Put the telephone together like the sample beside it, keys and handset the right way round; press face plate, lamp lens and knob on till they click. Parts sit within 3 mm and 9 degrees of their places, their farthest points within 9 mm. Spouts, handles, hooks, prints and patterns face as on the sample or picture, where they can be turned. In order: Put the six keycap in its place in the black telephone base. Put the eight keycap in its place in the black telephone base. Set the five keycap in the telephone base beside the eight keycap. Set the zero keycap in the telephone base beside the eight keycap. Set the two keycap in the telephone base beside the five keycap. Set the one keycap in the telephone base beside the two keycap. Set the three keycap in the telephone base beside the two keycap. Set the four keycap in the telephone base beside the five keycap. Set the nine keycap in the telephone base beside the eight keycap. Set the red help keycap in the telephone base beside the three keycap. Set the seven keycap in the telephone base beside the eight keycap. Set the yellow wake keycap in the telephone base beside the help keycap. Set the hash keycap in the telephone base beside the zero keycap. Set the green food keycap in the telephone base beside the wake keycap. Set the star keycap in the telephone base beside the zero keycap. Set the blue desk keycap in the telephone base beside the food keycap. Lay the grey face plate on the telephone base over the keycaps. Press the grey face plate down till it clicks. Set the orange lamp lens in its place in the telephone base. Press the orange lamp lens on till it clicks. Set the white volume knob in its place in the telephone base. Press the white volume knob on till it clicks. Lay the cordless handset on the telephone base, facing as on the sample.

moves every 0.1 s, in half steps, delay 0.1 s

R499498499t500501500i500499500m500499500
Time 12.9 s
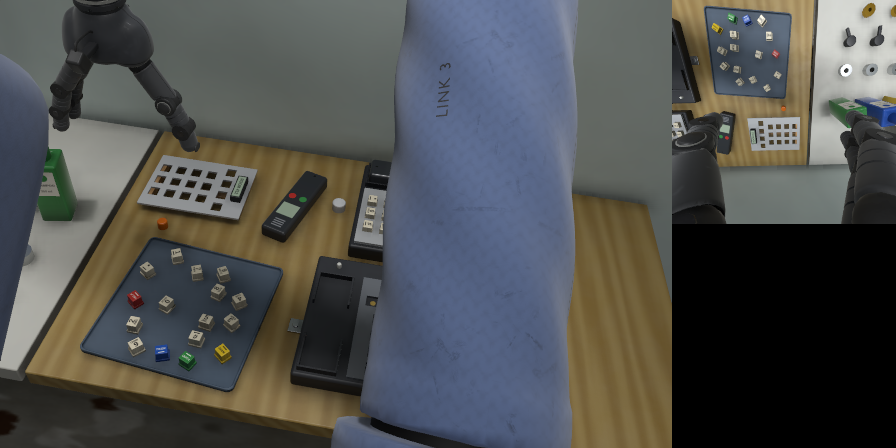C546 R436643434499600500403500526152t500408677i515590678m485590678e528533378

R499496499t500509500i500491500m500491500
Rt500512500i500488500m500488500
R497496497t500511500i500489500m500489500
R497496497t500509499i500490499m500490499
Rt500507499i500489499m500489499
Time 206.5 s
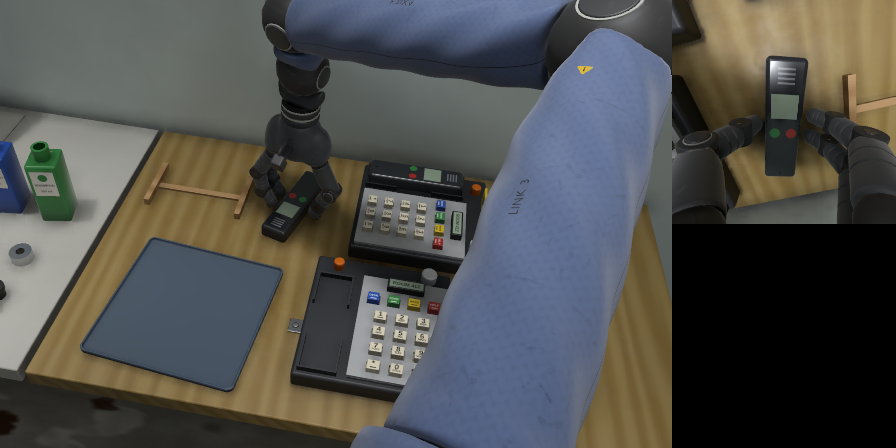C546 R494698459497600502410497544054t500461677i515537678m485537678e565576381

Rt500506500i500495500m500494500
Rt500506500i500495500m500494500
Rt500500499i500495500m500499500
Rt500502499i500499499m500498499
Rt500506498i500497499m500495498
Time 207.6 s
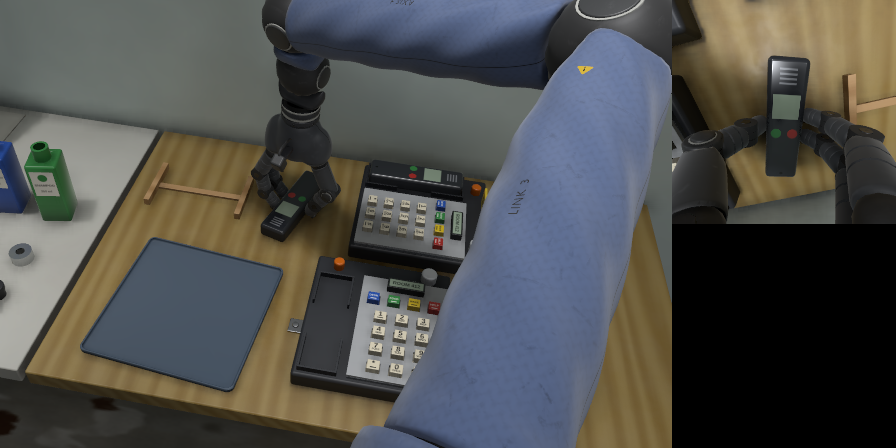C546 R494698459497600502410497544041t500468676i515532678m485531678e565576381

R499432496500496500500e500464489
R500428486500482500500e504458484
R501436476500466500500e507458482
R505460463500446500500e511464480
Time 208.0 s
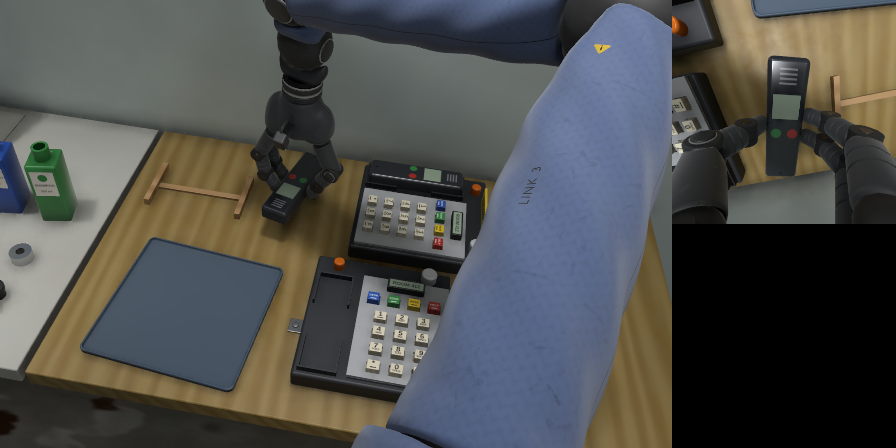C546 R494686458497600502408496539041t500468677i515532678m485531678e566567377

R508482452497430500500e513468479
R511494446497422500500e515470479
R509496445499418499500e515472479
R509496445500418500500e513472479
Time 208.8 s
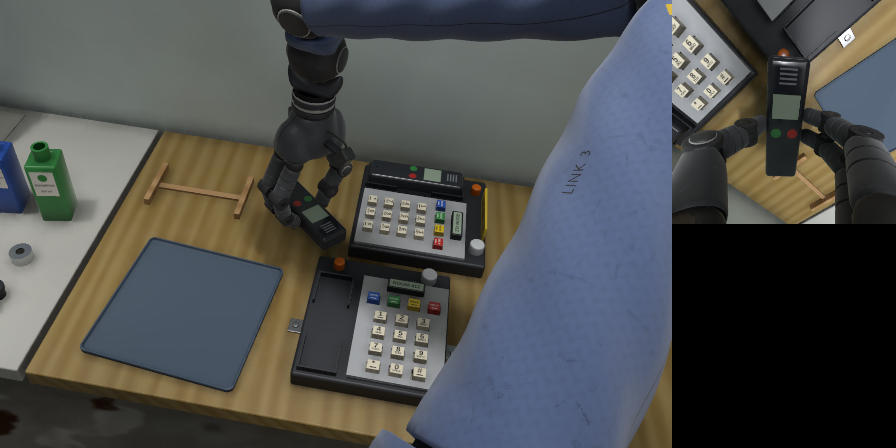C546 R499680437497600497424496435041t500468677i515532678m485531678e572552367

R509496445499418501500e507472479
R508496443499420501500e504472479
R509496445500420500500e505470477
R509496445500418500500e504472479
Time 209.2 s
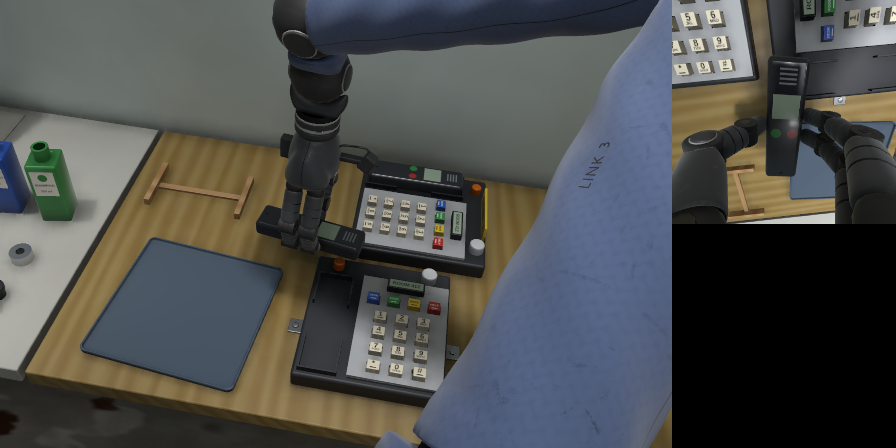C546 R501681425499600496475496403041t500468677i515532678m485531678e573544361

R509496445497418500500e510480479
R509496445497420500500e528506483
R508496446499420501500e528508483
R509496445500420500500
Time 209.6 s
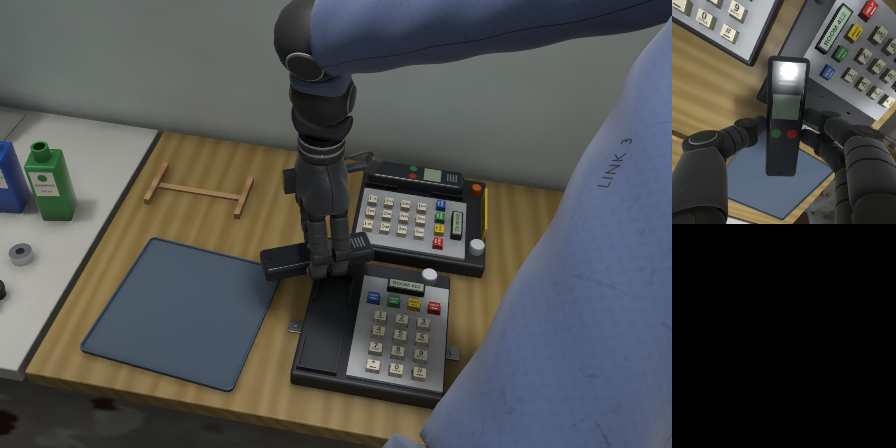C546 R504680413502600496536496407041t500468677i515532678m485531678e577540356

R508496443500418500500
R507496442497418500500e531506480
R508498446497422500500e541520481
R510512453499434501500e527516487
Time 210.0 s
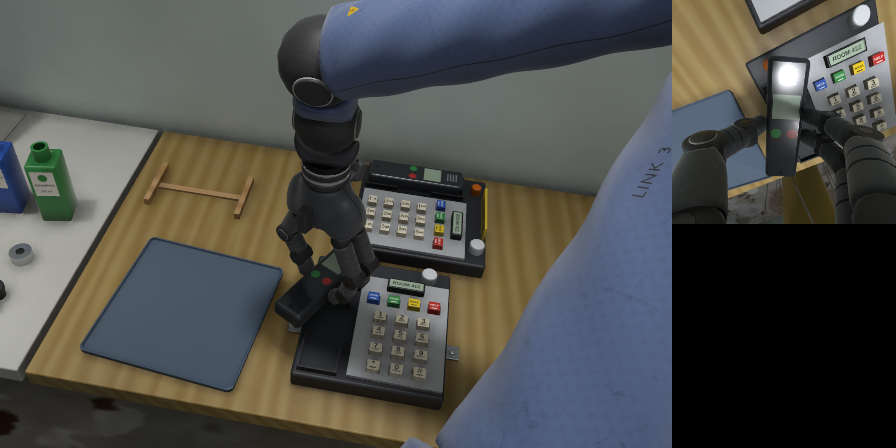C546 R506680401503600498583496444041t500468677i515532678m485531678e581538351

R507522465500448500500e513510496
R501522479499468499500
R497516489499486499500
R497508497
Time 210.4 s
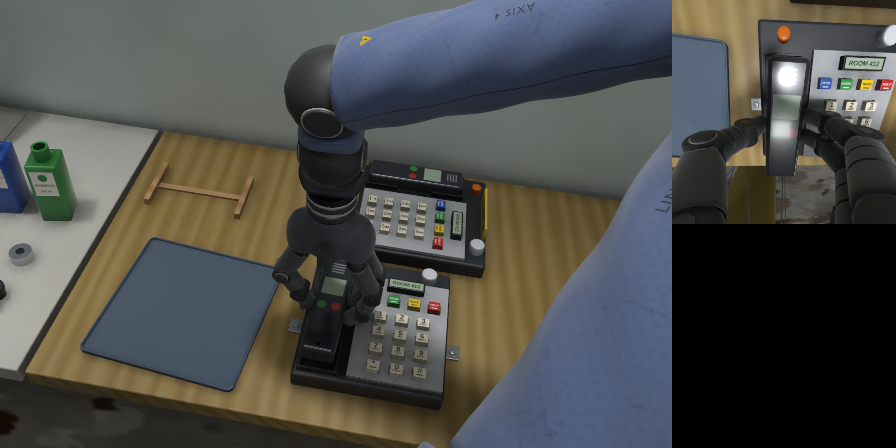C546 R508685394504600499598496481041t500468677i515532678m485531678e585541350

hold
hold
R497496497
hold
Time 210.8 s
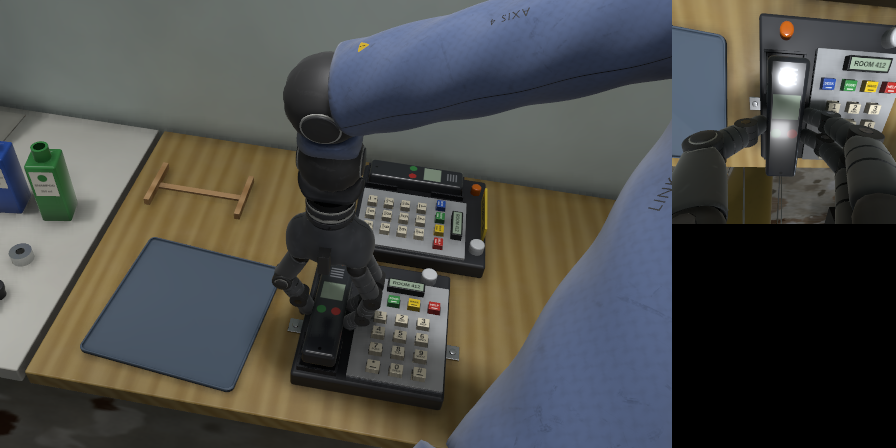C546 R508686393504600499598496482041t500468677i515532678m485531678e585541351

hold
R497498503
R497502506501498501500
R496504507500498503500
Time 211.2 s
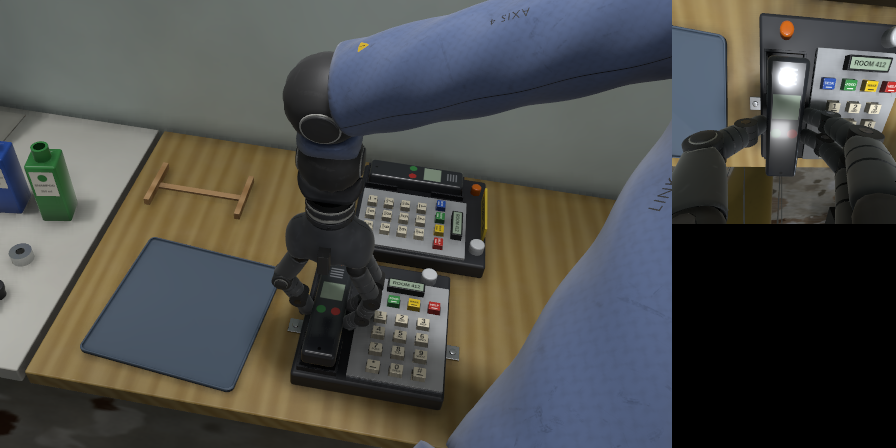C546 R508686393504600499598496482041t500468677i515532678m485531678e585542351

R497504506
R497502503500498500500
R497502500
R496504499
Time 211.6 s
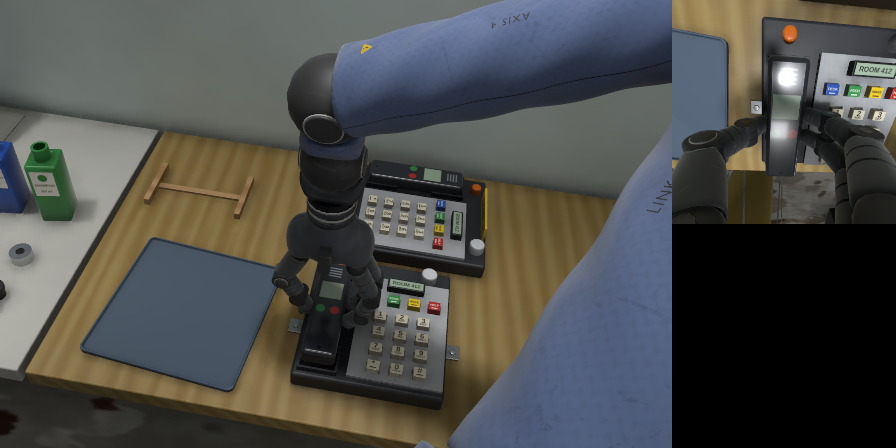C546 R508688395503600498599497484041t500468677i515532678m485531678e585543351

R499504499
R499504499
R499506499
R496506499
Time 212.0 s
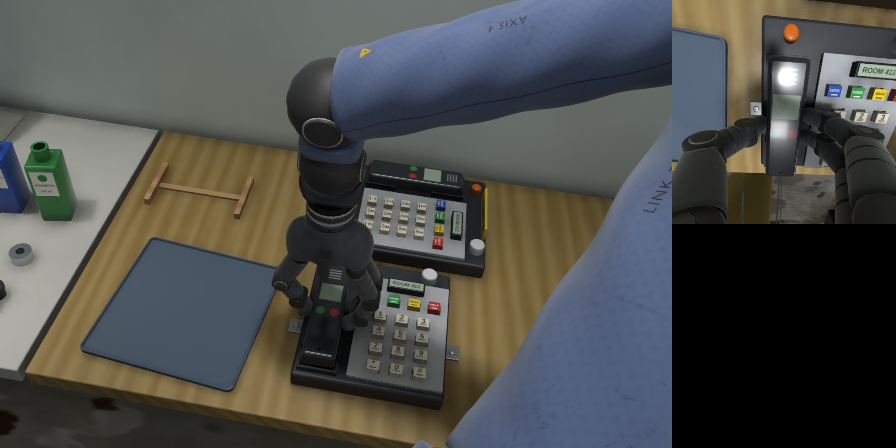C546 R508689395503600499599497484041t500468677i515532678m485531678e585544352

R496504499
R499502499
R499502499
hold
